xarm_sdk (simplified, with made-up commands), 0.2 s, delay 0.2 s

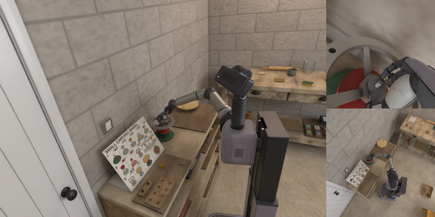R 566 -418 119, 5 23 -97, 92 -39 -4, 20, tips 13 17 91, 14 60 92, 5 38 53, -8 36 47. Base. Camera 179 890 976, 24 -85 -47, -97 -21 -11
arm.set_servo_cartesian([566.0, -418.2, 118.7, -177.4, -13.1, 66.3])
arm.set_gripper_position(208)
arm.move_thumb(13.5, 16.6, 90.8)
arm.move_index(14.1, 60.2, 91.8)
arm.move_middle(5.2, 37.7, 52.8)
arm.move_ring(-8.4, 35.8, 46.5)
base.move(0.0, 0.0, 0.0)

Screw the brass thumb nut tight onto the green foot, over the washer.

arm.set_servo_cartesian([563.2, -404.3, 145.8, -177.4, -13.1, 66.4])
arm.set_gripper_position(307)
arm.move_thumb(12.5, 10.6, 90.9)
arm.move_index(13.1, 68.2, 91.8)
arm.move_middle(5.2, 36.7, 58.8)
arm.move_ring(-8.3, 35.5, 52.4)
base.move(-0.2, -0.2, 0.0)
